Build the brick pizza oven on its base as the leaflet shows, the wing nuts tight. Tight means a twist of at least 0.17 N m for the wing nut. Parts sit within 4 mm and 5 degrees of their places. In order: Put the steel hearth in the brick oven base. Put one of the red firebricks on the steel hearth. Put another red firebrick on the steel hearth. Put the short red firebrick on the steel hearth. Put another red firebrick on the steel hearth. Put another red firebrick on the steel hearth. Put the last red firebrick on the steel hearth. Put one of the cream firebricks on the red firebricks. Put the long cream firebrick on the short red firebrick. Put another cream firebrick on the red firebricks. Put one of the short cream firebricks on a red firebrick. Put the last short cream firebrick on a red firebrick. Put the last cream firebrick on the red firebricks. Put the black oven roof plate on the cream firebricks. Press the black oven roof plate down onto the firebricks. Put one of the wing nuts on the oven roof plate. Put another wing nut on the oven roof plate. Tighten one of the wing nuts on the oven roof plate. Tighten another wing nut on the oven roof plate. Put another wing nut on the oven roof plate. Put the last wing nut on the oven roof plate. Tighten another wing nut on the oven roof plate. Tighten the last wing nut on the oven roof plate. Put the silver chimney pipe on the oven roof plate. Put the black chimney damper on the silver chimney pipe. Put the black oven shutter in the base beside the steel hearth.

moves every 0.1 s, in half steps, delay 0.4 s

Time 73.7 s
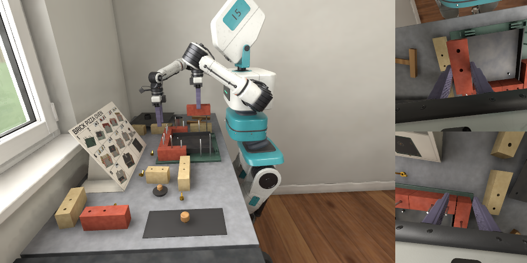C522 R441606545500600500498500600059e487523602 L498583549500600500502500400044e497510474

L502506501
L500506500
L500506500
L500508500
L500508500
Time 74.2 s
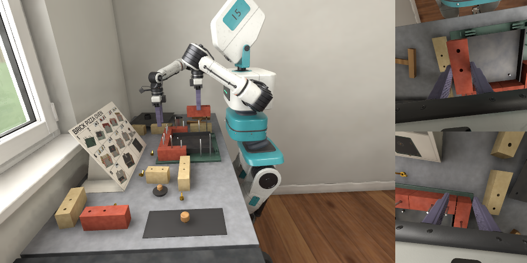C522 R441606545500600500498500600059e487523602 L498586549500600500503500400044e497510474

L500506500
L500506500
L501508498
L501508498
L500506500
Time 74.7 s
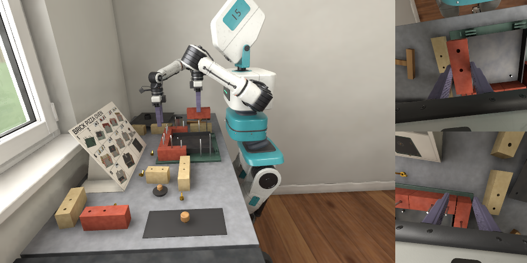C522 R441606545500600500498500600059e487523602 L498589549500600500503500400044e496512475

L500506500
L502506501
L502506501
L500502500
hold
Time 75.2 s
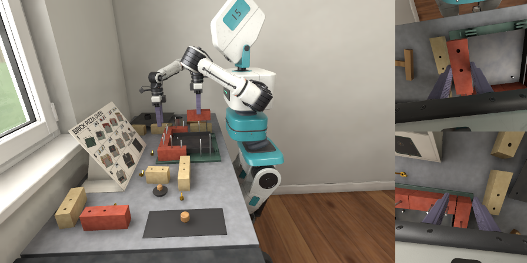C522 R441606545500600500498500600059e487523602 L498592549500600500503500400044e495513475

hold
L500508500
L500524500
L501542498e493514507
L502554501e491518509
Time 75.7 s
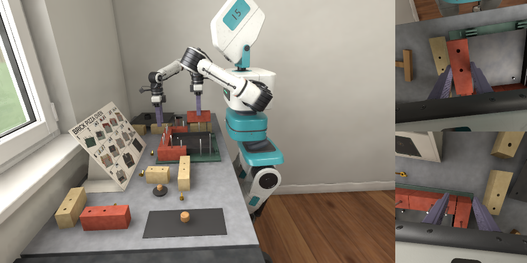C522 R441606545500600500498500600059e487523602 L498593549500600500503500400044e495514475

L500560500e489522512
L501560498e489524512
L501552498e490522510
L500540500e493518510
L500524500e497510505
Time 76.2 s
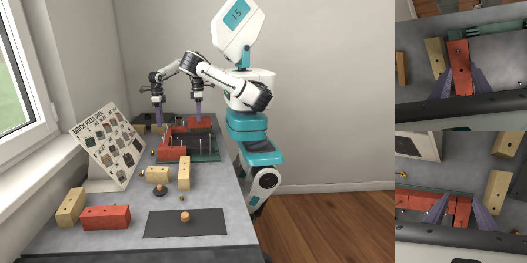C522 R441606545500600500498500600059e487523602 L498605549500600500503500400044e493517477

L500514500500500500515e499504502
hold
hold
hold
hold
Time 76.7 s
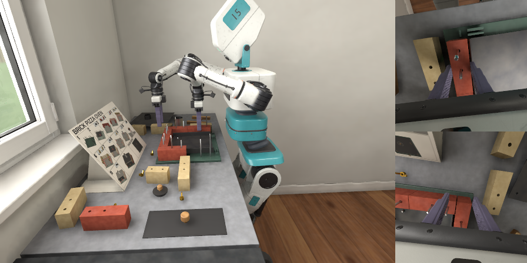C522 R441606545500600500498500600059e487523602 L498617549500600500503500400044e490523479

hold
L500486500
L500470500
L501446498
L499428494
L495420479
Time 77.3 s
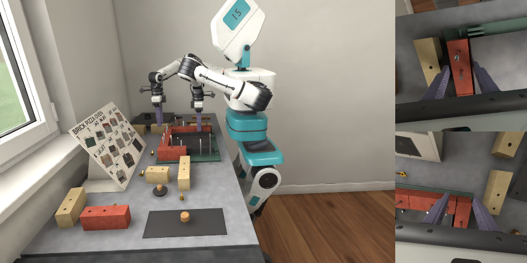C522 R441606545500600500498500600059e487523602 L498617549500600500503500400059e490523479

L492426460499500502500e516462450
L484448432499500504500e516468428
L479470412499500504500e515482410
L475488394499500504500e517494397
R500500500 L471496384498500506500
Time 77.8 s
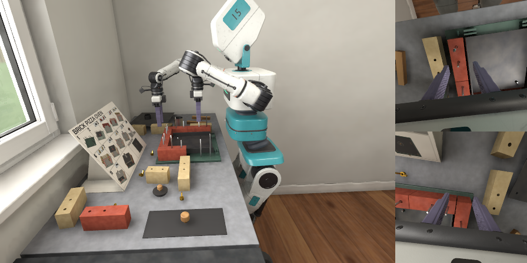C522 R441606545500600500498500600059e487523602 L497599546499600500503500400059e493517474

L474500381498500506500
L472502380498500506500
L472500380497500508500e548520390
L472500380497498508500e559524395
L471500382498498506500e566532400
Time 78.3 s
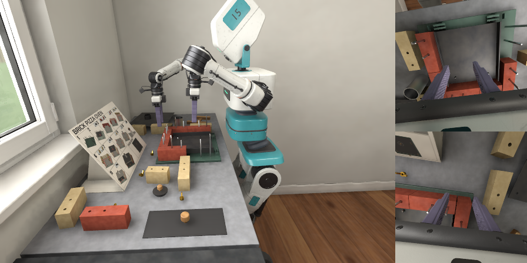C522 R441606545500600500498500600059e487523602 L491593519494600501503501400059e498512448

L469502380498500506500e570540408
L469502380497500508500
L465502383497500508500
L456504386497500508500
L449506388
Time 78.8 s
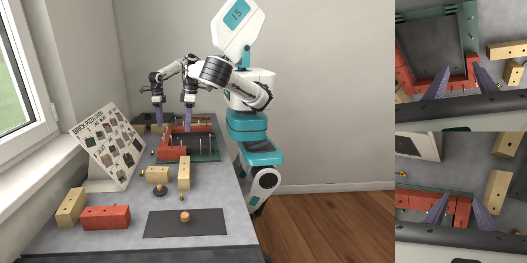C522 R441606545500600500498500600059e487523602 L483593486487599501503501400059e513520417

L441508392497500505500
L435510395497500508500e537526479
L433512394497498508500e526518487
L432510396498498506500
L430510394498500506500
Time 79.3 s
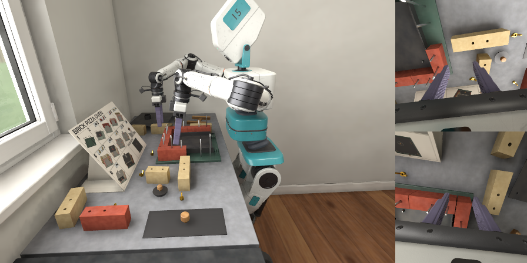C522 R441606545500600500498500600059e487523602 L472594455481598501503501400059e532534398

L430512394497500508500
L430512394497500508500
L432510396499500509500
L431510397499498509500e477498508
L431510397497498508500e465492515
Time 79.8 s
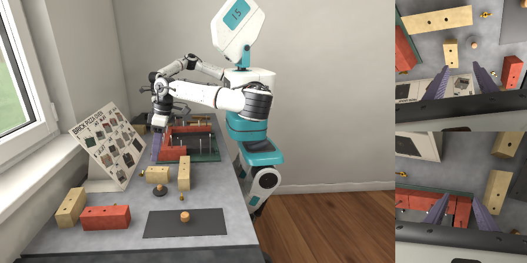C522 R441606545500600500498500600059e487523602 L454597426476597500503501400059e538540395

L431510397497500508500e455496519
L434514399497500508500e447502524
L442516412497500508500
L452516432
L468516455497498505500
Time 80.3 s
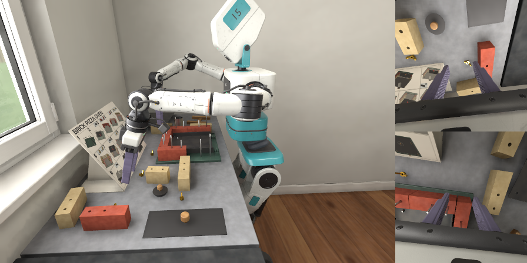C522 R441606545500600500498500600059e487523602 L436600398470595500503501400059e533540397

L480514476
hold
L495502497
hold
hold
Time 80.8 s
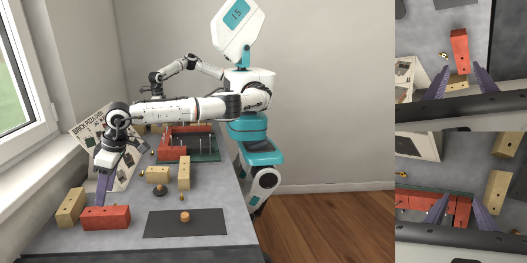C522 R441606545500600500498500600059e487523602 L425604380466594500503501400059e519542403

L499510502
L499522502
L499538502
L500548503
L500546500
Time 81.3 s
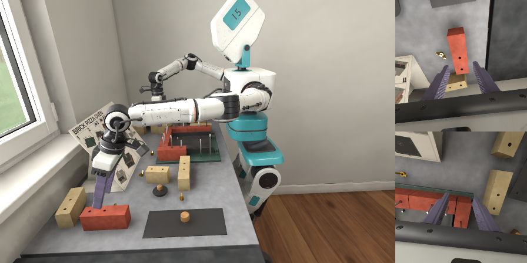C522 R441606545500600500498500600059e487523602 L424605379466594499503500400059e518543404

L500538500
L500526500
L500516500
hold
hold
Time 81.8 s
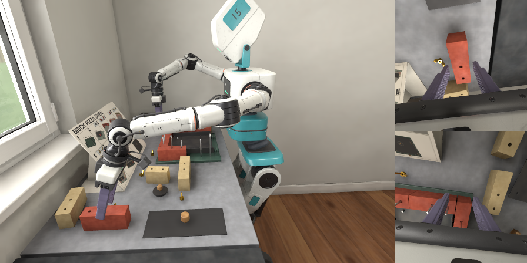C522 R441606545500600500498500600059e487523602 L424616379466594499503500400059e518547403

L500500500500500500460
L500500500501500498460
L500500500501500498460
hold
L500500500499500502460
L500500500499500502490
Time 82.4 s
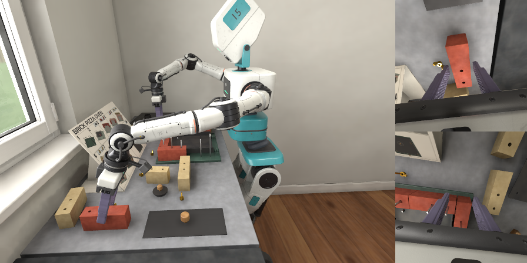C522 R441606545500600500498500600059e487523602 L424619379466594499503500400059e518549403

L500500500500500500490
L500500500500500500490
hold
hold
hold
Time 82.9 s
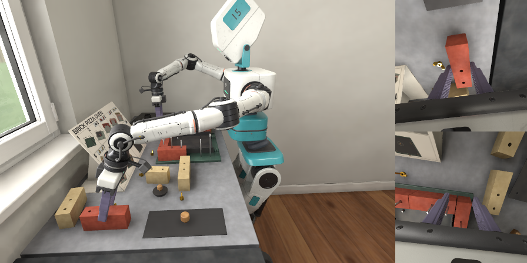C522 R441606545500600500498500600059e487523602 L424619379466594499503500400044e518549403

hold
L500486500
L500470500
L499440502e502472501
L503414507500504503500e508462499
L511406520500516503500
L523418533500528500500
L536440553500544500500
L546458569500558503500
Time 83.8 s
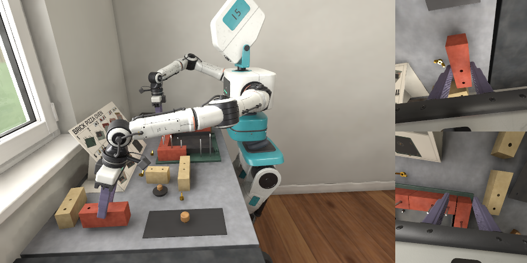C522 R441606544500600500498500600059e487523602 L424614379467594499503500400044e518546404

L554470582502566501500
L560478589500572500500e537500482
L561482590500574500500e532500486
L564482589500574500500e522504489
L564482589503576500500e516500494
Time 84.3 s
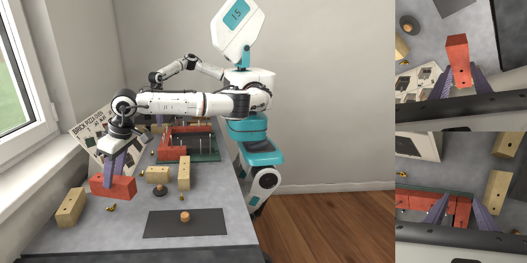C522 R441606545500600500498500600059e487523602 L431595391467594510470500405044e527541399

L565484588503576500500
L565482588500574500500
L565480588500574500500
L567482586501576498500
L566484583503576500500e488490506
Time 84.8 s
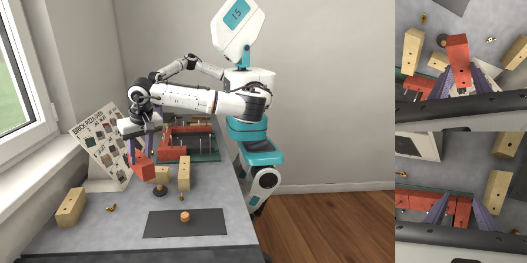C522 R441606545500600500498500600059e487523602 L448591415481594528416500446044e535541396

L564482582503574500500e484486508
L564480582501574498500e476484513
L564482582500574500500e471484516
L566484581501574498500e466484520
L565482578501574498500e460480526
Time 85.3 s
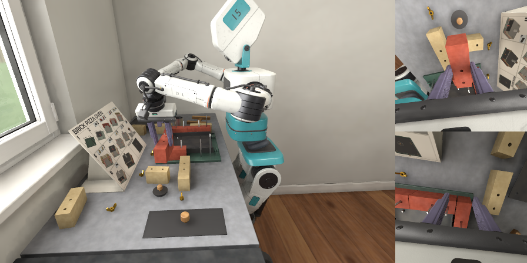C522 R441606545500600500498500600059e487523602 L466587438505594533401500515044e534540396

L562482578501574498500e456476530
L561484577501572498500e453476535
L557486572501570498500e451474541
L549492562501560498500
L539498549501546498500
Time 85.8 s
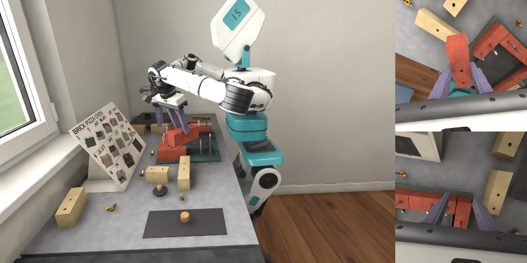C522 R441606545500600500498500600059e487523602 L484583460525594522435500576044e525535401

L524502532501530498500
L512504518501516498500
L504502508
hold
hold
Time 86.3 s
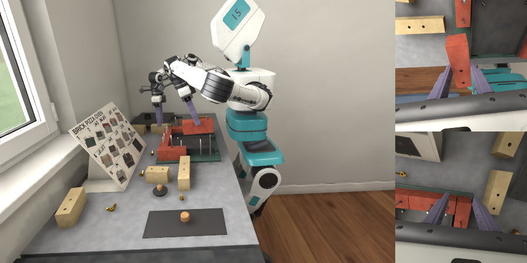C522 R441606545500600500498500600059e487523602 L498581478534594503490501600044e513530412

L500496500500500500500
L500500500
L499502502
L497504500
L498504499
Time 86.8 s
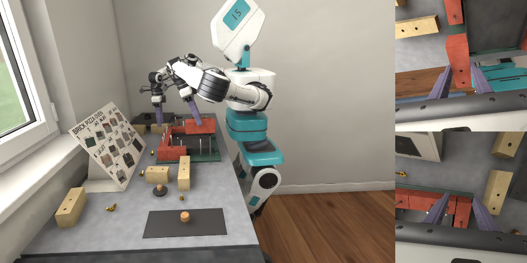C522 R441606545500600500498500600059e487523602 L500582480534594501497500600044e511530414

L500506500
L502508501
L500508500
L500506500
L500506500
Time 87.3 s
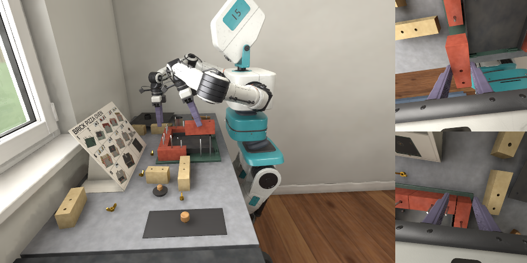C522 R441606545500600500498500600059e487523602 L499584480534594501497500600044e510530414

L500508500
L499508502
L500506500
L500506500
L500508500
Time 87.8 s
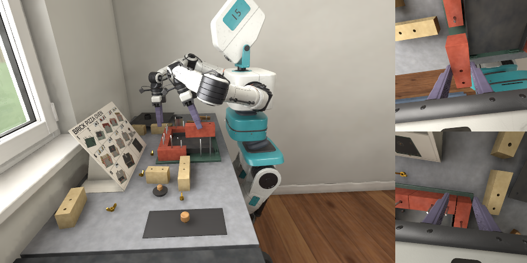C522 R441606545500600500498500600059e487523602 L499587480534594501497500600044e510532413

L500508500e501498498
L500506500e501500498
L499506502e501500498
L500506500
L500502500
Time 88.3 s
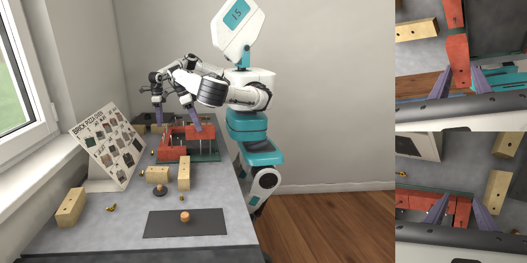C522 R441606545500600500498500600059e487523602 L499590480534594501497500600044e510533413

hold
hold
L500508500
L500524500
L500542500
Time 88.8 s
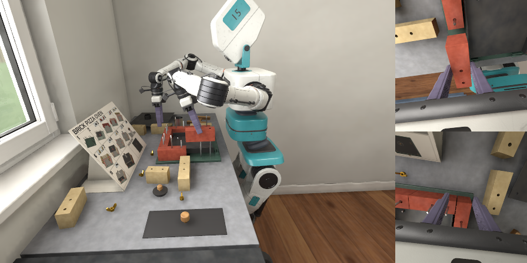C522 R441606545500600500498500600059e487523602 L499593480534594501498500600044e510534413

L500554500
L502560501e495524497
L500558500e496520499
L500550500e496520499
L500542500e496522499
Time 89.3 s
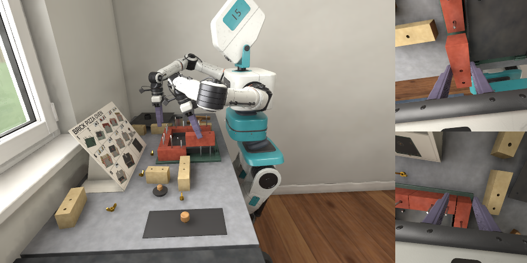C522 R441606545500600500498500600059e487523602 L499600480534594501498500600044e509536412

L500526500e498510499
L502514501500500500515e499502502
hold
hold
hold
